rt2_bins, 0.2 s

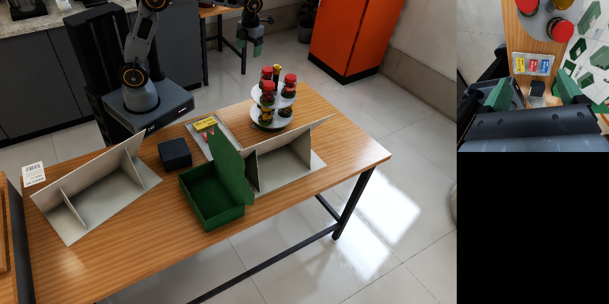R 337 371 1198, 0 -1 -100, 100 -3 0, 80. Base. Camera 1117 -543 1864, -48 49 -73, 71 70 0

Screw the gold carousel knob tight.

0 127 127 129 128 128 128 39 128 128 128
